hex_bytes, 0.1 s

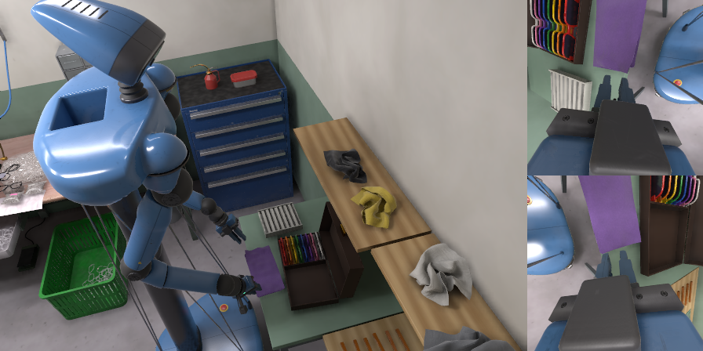R -163 1387 897, 42 81 42, 83 -53 20, 18. L -233 1384 1159, 56 81 -19, -83 52 -20, 18. Base. Camera 1463, -6 66 75, 100 9 0

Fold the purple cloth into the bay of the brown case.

81580980F81C7E185DCDC800800800800800800CF8800800800
